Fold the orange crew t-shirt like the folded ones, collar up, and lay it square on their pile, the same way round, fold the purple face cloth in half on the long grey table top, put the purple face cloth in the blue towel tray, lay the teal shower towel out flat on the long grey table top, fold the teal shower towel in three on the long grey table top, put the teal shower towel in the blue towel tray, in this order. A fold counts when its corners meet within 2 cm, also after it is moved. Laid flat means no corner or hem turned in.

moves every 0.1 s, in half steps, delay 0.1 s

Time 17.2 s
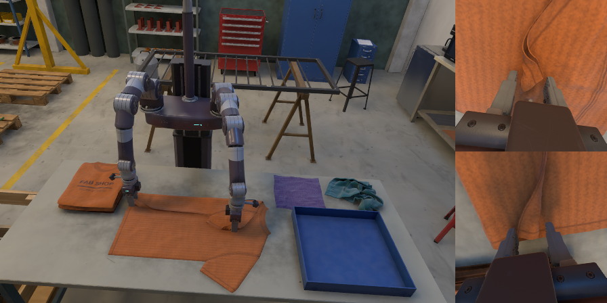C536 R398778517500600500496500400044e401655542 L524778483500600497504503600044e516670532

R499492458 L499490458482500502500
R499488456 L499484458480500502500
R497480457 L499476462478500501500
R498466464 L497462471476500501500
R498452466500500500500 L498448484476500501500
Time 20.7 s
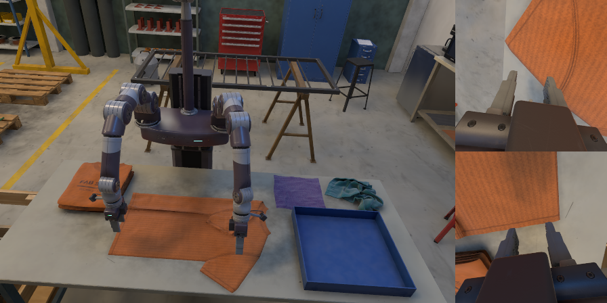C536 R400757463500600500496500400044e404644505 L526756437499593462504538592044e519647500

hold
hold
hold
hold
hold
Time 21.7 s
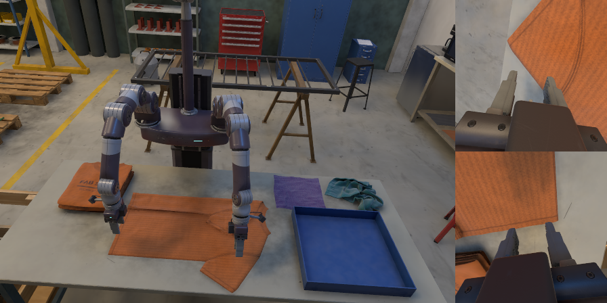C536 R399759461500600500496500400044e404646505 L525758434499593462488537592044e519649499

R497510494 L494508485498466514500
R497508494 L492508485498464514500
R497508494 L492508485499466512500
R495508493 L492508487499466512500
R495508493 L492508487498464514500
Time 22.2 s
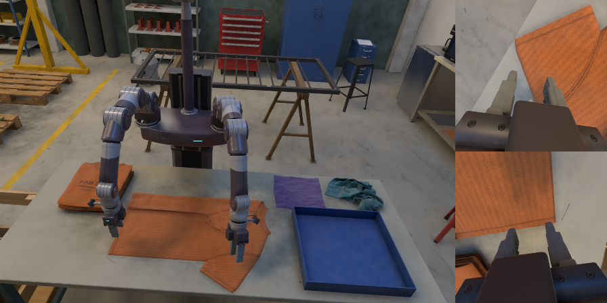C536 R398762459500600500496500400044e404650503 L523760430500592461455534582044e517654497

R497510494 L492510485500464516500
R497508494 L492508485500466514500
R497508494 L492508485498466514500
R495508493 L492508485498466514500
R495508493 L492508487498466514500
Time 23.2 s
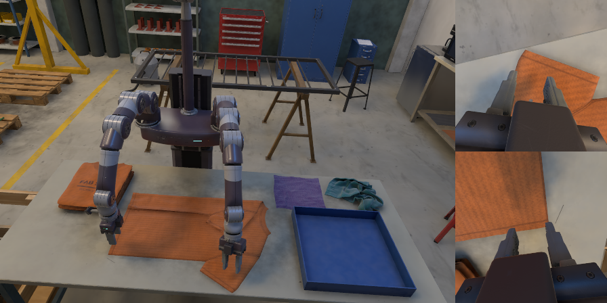C536 R397767454500600500496500400044e403657501 L519766421501592461409517537044e514664494

R497508494 L494508485500466514500
R497510494 L494508485500466514500
R497508494 L494508487499466512500
R497506496 L493508489499468512500
R497504496 L493504491499478510500
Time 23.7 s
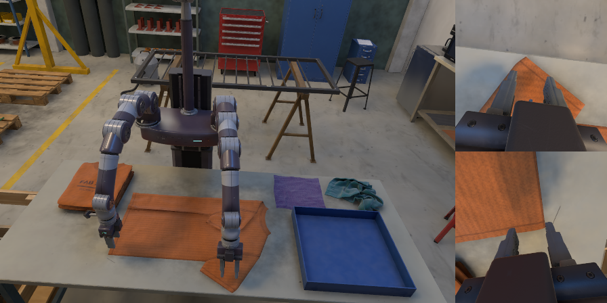C536 R396770452500600500496500400044e402662501 L517769416502592461400505506044e512672494

R498502498 L495502495499486506500
L498500500
hold
hold
hold
R500502502 L500500502
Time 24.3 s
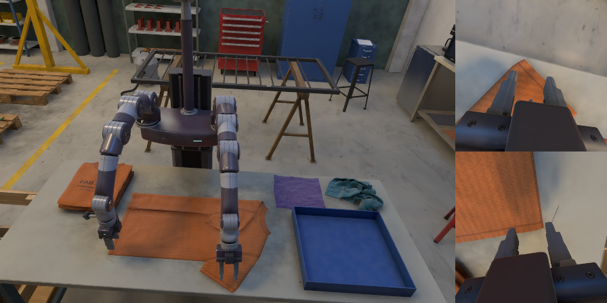C536 R395771451500600500496500400044e402663500 L516770415502592461400501497044e511676494

R500508504 L502506502
R498516504 L502516502
R497524506 L502522502
R497530506 L504528500
R495532505 L504530500
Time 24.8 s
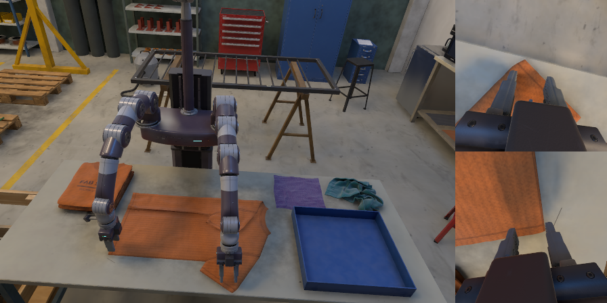C536 R395775452500600500496500400044e402667500 L517774415502592461400501497044e511681495

R495532505 L504530500
R497526506 L502524502
R497518506 L501518506e499566524
R498510504 L501508506e499552524
L501508510e498534514
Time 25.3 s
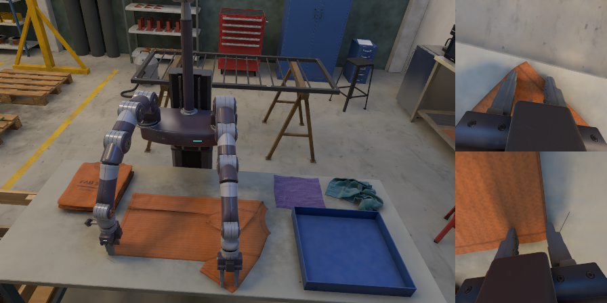C536 R394783453500600500496500400044e401675500 L517780414502592461400501497044e511700500

L501508508500498500500e499512508
Le500502504
hold
hold
R501498504500500500490 L501508508502500498490
R501498506500500500490 L501508510502500498490
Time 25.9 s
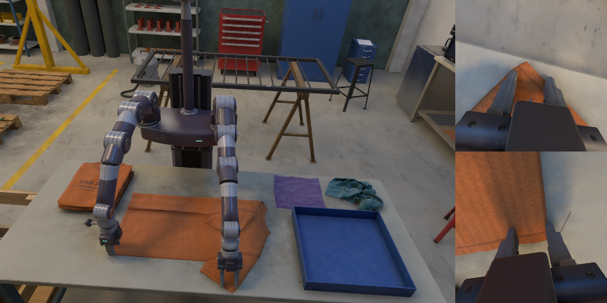C536 R394783453500600500496500400044e401675500 L518780414502592460400501496041e511701501

R501498508500500500490 L501508510502500498497
R501500508500500500490 L501508510500500500490e500512504
R501500508500500500490 Le500512504
R501498508500500500494 L503508508502500498494
R501498508 L503508508502500498500e500500500
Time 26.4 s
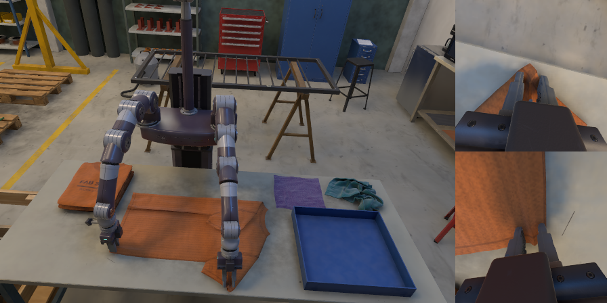C536 R394783454500600500496500400022e401673501 L517780414502592460400500496024e511702501

R501498508500500500494 L501508508500500500493e500500502
R501500508 L501508508500500500500e500500502
R501500508500500500494 L501508508502500500494
R501500510500500500494 L501508508502500498494e500500502
R501500510 Le500504504
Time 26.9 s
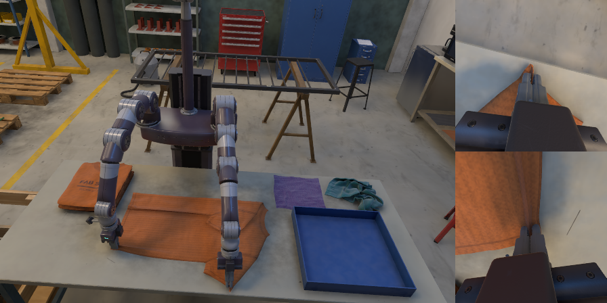C536 R394783457500600500496500400005e400672501 L518780414502592460400501496004e511701501

hold
hold
hold
R502496502 L501496508502500500500
R501494504 L501486506506500501500e501474492
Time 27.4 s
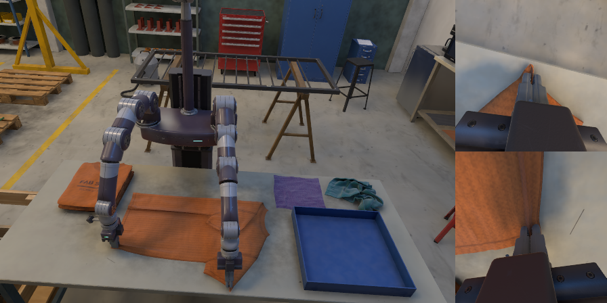C536 R394783458500600500496500400005e400671501 L518780414503592461400501497004e511702501

R501490506 L503478512506500501500e505388458
R501486508 L500470530506500501500e503360456
R500482514 L501460544506500501500
R500478514 L502450551510500499500
R500478514 L502444553512500499500
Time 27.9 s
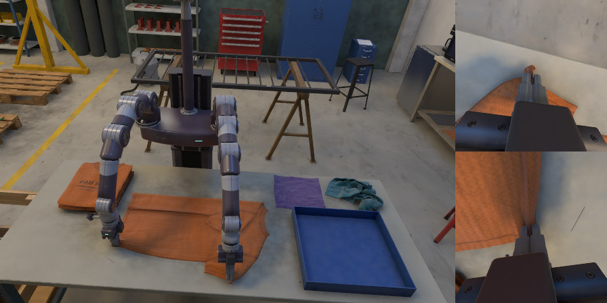C536 R394780459500600500496500400005e400667501 L518773420502594465400501497004e512679494

R500478514 L502444551510500501500
R500478514 L502446549508500501500
R500478516 L502446549508500501500
R500478516 L502446551510500499500
R500478516 L504448553510500499500
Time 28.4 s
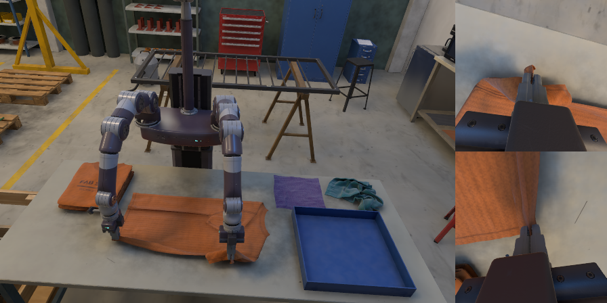C536 R394774463500600500496500400005e400660502 L518758432502596472400501497004e513654495

R500480516 L503454555510500501500
R500480518 L503456557510500501500
R502482518 L503458561510500501500
R502482518 L502462563512500499500
R502486520 L502470565512500499500
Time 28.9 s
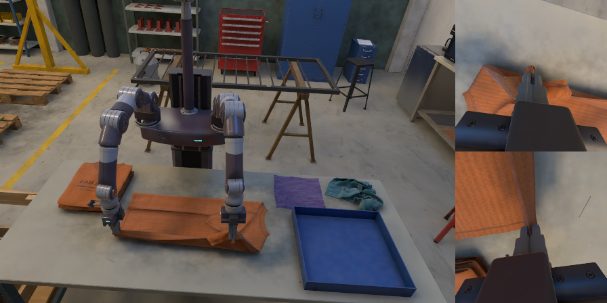C536 R394769467500600500496500400005e400652504 L519745449502598480400501497004e514633502

R500490520 L502480569514500502500
R499494522 L501490571514500502500
R501496522 L503498571514500502500
R502500520 L505506573514500502500
R502500520 L503508573514500500500
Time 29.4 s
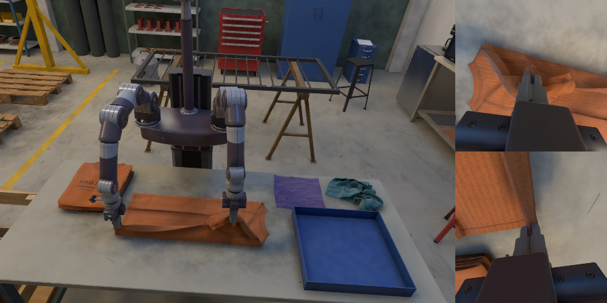C536 R395768473500600500496500400005e400649506 L520743467500600491400500497004e515625507

R499500522 L501512571512500499500
R499502522 L502516569508500501500
R502504520 L504522567506500501500
R502508520 L504530565506500501500
R502510518 L503536561
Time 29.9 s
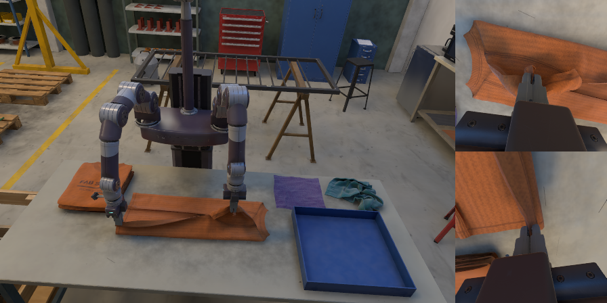C536 R395769477500600500496500400005e400648507 L520748484500600498400500497004e516625508

R500512516 L501540559502500500500
R500512518 L501542557
R500514518 L503544557
R500514516 L504544551
R500512514 L501540542
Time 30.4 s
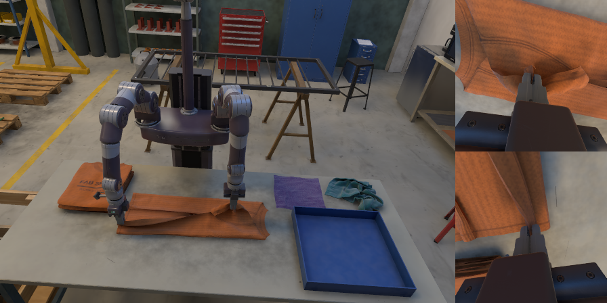C536 R395773482500600500496500400005e399650507 L521761500500600499400500497004e520634505

R501508510500500502500 L500532532
R499506506 L499522522
R500504504 L501510512
hold
hold
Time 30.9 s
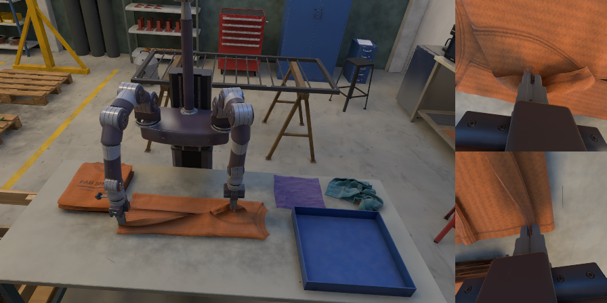C536 R395775483500600500496500400005e399651507 L521766505500600499400500497004e521639504

hold
hold
hold
L500500500
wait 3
L500492496
L499484488
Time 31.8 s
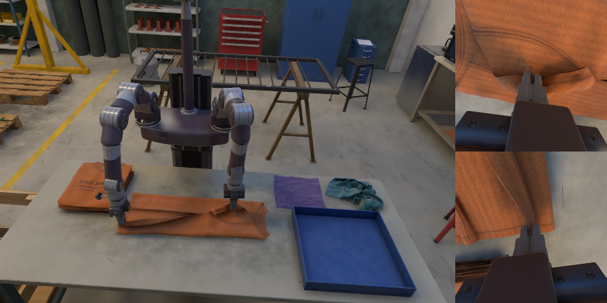C536 R395775483500600500496500400005e399651507 L521767504500600499400500497004e521640504

L499472478
L498462468
L499454458
L498448449
L498446449
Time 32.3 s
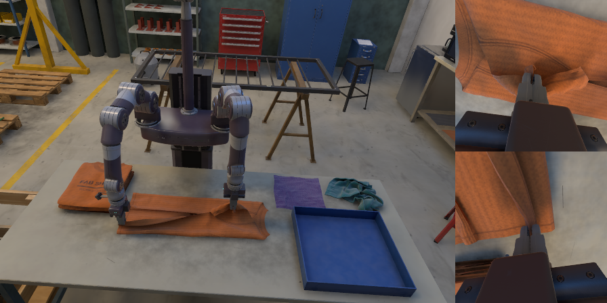C536 R395775483500600500496500400005e399651507 L521757495500600499400500497004e518630507

L498446449
L498446449
L498446447
L498446449
L498446449
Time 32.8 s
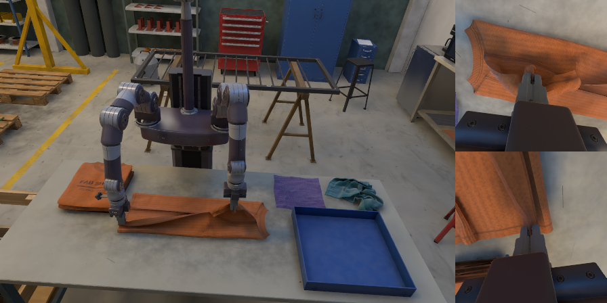C536 R395775483500600500496500400005e399651507 L520743481500600500400500497004e516621510

L497452445
L497466439
L498492435
L498518437
L499534456500500500500
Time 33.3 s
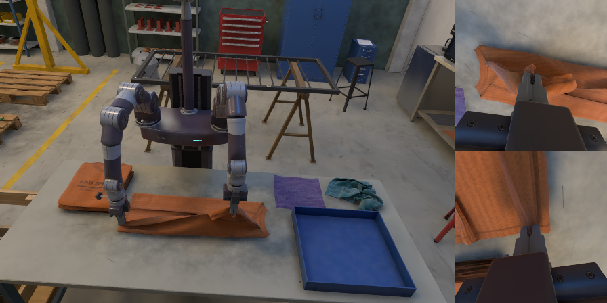C536 R395775483500600500496500400005e399651507 L520734466500600500400500497004e514622509

L500538484
L501530524
L503524559
L504528569
L502538565
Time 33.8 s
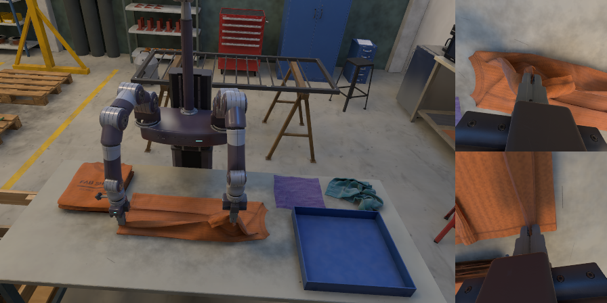C536 R395775483500600500496500400005e399651507 L520744468500600500400500497004e515628506

L501548559
L501552555
L501552555
L503552555
L503550557
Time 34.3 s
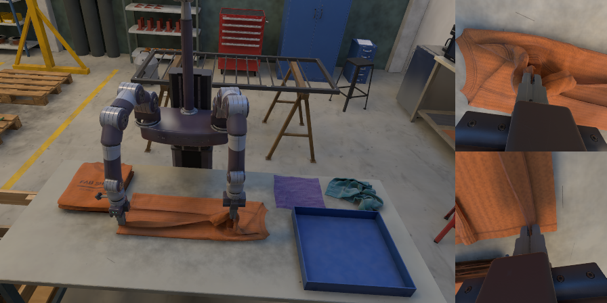C536 R395775483500600500496500400005e399651507 L520756481500600500400500497004e517633504

L501548557
L502544551
L501536542
L500526532
L500514520
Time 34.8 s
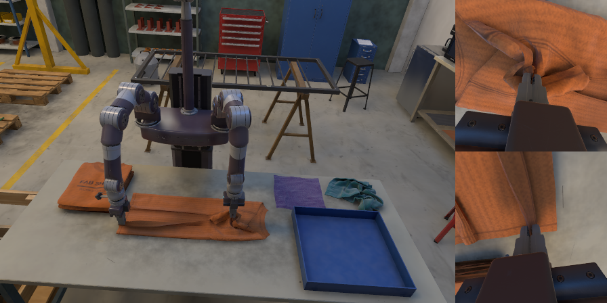C536 R395775483500600500496500400005e399651507 L521769495500600500400500497004e519643502

L501506510
hold
hold
hold
hold
hold
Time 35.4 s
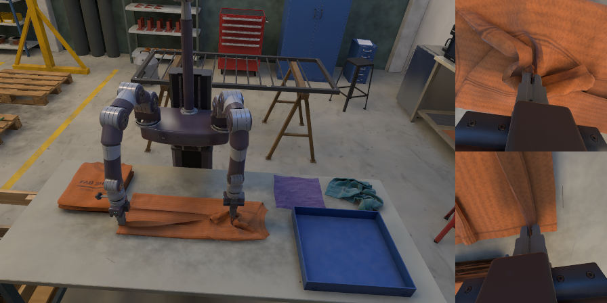C536 R395775483500600500496500400005e399651507 L521771497500600500400500497004e520645502

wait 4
L499498506
R500500502 L499500510
R500502504 L500502514
R499502506 L499502522
R501504506 L499504526
R501506508 L499504528
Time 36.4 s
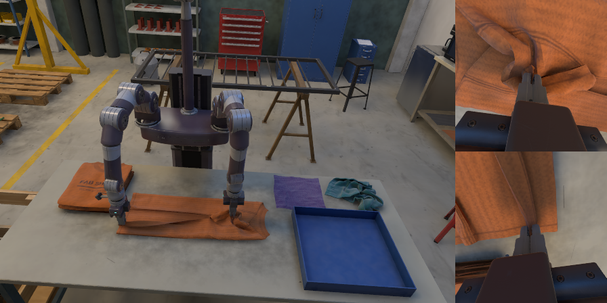C536 R395775484500600500496500400005e399652507 L521772501500600500400500497004e521645502

R499506508 L498506532
R499504508 L498506530
R501504506 L499506528
R501504506 L499504524
R500502504 L500502518
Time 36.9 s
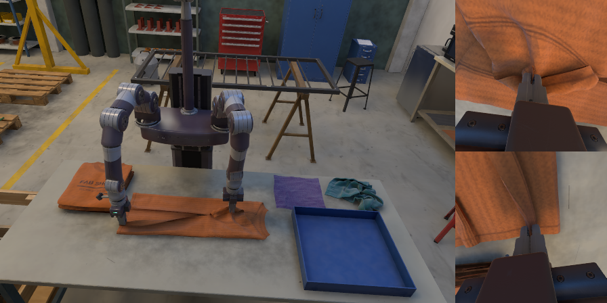C536 R395777485500600500496500400005e399653507 L520774508500600500400500497004e522648502

R500500504 L501502510
L499500506
hold
hold
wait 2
R500496500 L500492498
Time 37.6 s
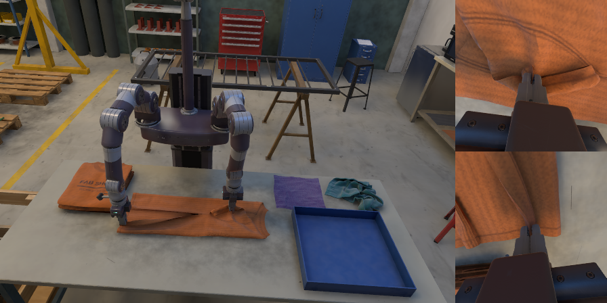C536 R395778486500600500496500400005e399653507 L520775510500600500400500497004e522648502

R500494498 L501484490
R499490496 L501472478
R499488494 L500460466
R499486492 L499450458
R499484490 L500444450
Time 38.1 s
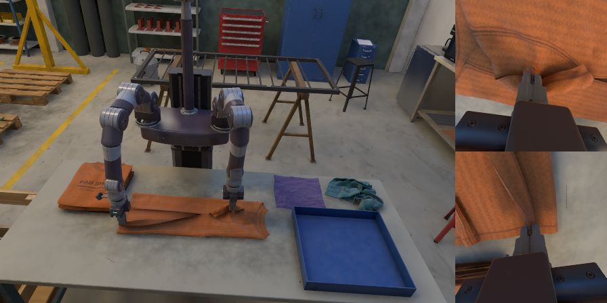C536 R395776484500600500496500400005e399652507 L520768504500600500400500497004e521642503

R499484488 L500442448
R500484486 L498442447
R500484486 L498442447
R500484486 L500440450498500500500
R499486488 L500440452496500500500
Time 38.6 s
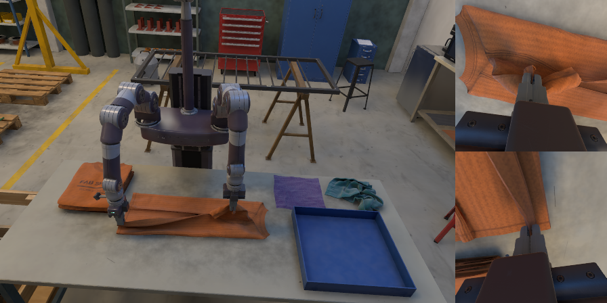C536 R395772480500600500496500400005e400650507 L520752489500600500400500497004e517629507

R499486488 L498442451
R500486484 L499444445496500500500
R500488482 L499450439494500499500
R500492482 L500470436492500499500
R498496480 L501486430488500499500
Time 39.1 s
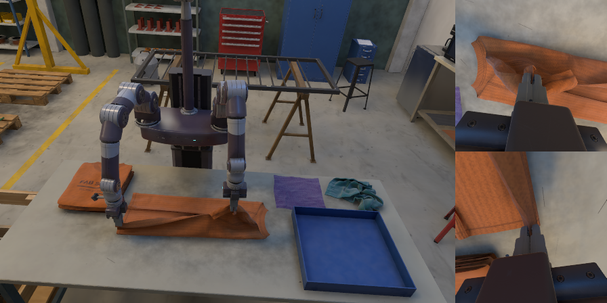C536 R395769475500600500496500400005e400649506 L520737472501600495400501497004e514621511

R499500478 L499498423484500500500
R500502480 L499504423482500500500
R500502482 L499512425480500500500
R498502482 L499520429480500498500
R498506484 L498534437482500498500
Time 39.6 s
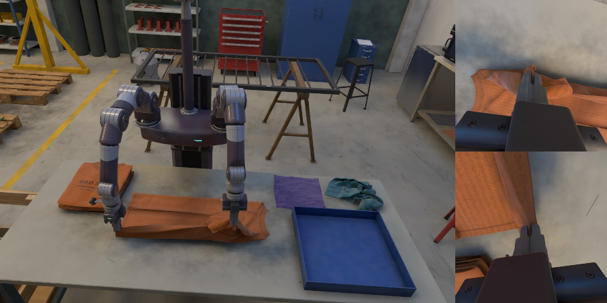C536 R394770469500600500496500400005e400652505 L520740451502598480400501497004e514628505

R500508486 L499546441484500500500
R500510486 L499554445486500500500
R499510488 L500556450486500498500
R499510490 L498556449486500498500
R499510488 L496554447488502501500
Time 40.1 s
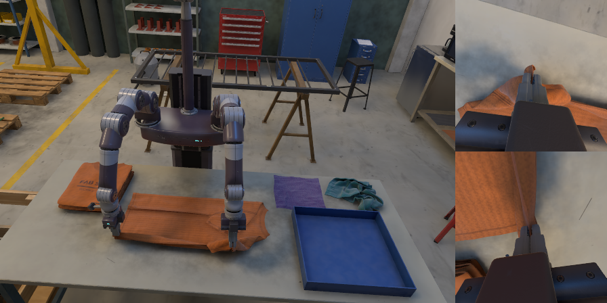C536 R394773465500600500496500400005e401656503 L519752437503595469400502496004e514641499

R499510488 L498554447488502501500
R499510488 L498552447488500499500
R499510490 L498548453488500499500
R499508492 L499540460490500501500
R500504496 L499530474492500501500
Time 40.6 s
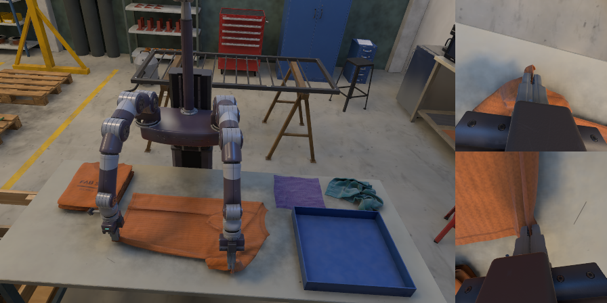C536 R394776461500600500496500400005e401661502 L519766422503592461400501497003e513662495

R500502498 L500518486
L500508496
L500502502498500500500
L500498502
hold
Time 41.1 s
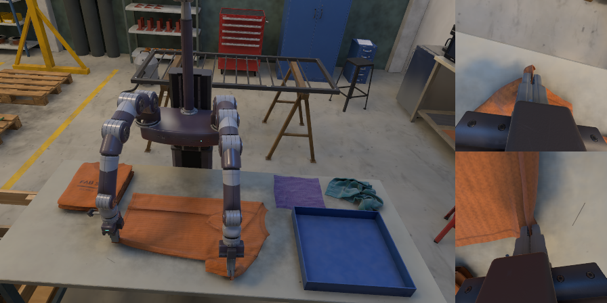C536 R394777461500600500496500400005e401662502 L519770419502591458400501497003e513670494

hold
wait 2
R500496504 L501492508
R499494506 L502484514502500500500
R501490510 L503474527504500499500
R501488512 L502462536506500499500
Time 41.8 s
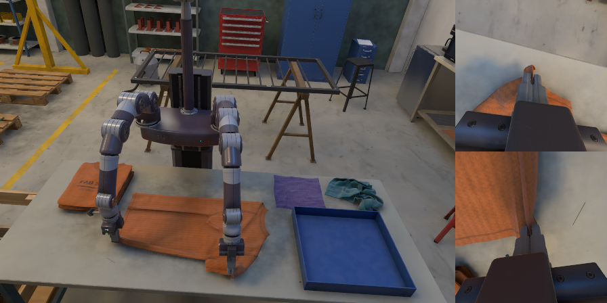C536 R394776462500600500496500400005e401661502 L519767422503591459400501497003e513665494

R500486514 L500454546508500501500
R500486516 L504450553510500501500
R500484518 L503450555510500499500
R502484518 L503450555510500499500
R502486518 L503452557512500501500
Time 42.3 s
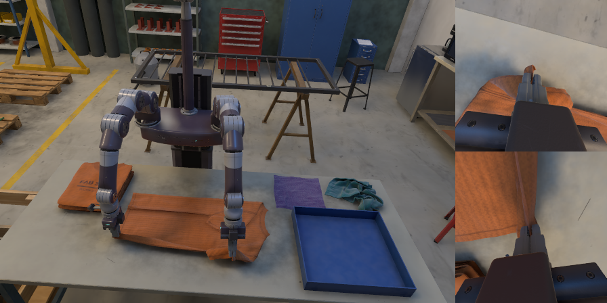C536 R394773465500600500496500400005e401657503 L520756434503594465400502497003e513649497

R500486518 L503452559512500501500
R500488520 L503454561512500501500
R500488520 L502458563514500500500
R501492524 L504464565516500500500
R501494526 L504472569516500500500
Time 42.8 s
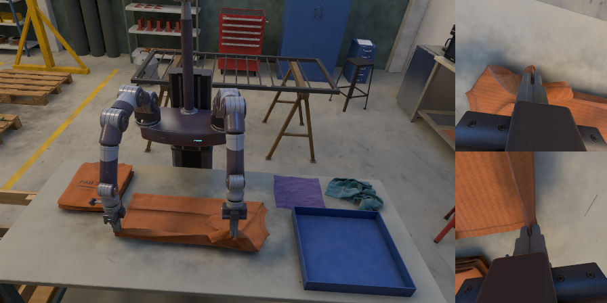C536 R394770470500600500496500400005e400652505 L520744449502597475400502497004e514633503

R501496528 L505480571514500502500
R501498528 L505488571510500501500
R503502529 L504508569
R501506524 L502530565
R501510522 L503544559
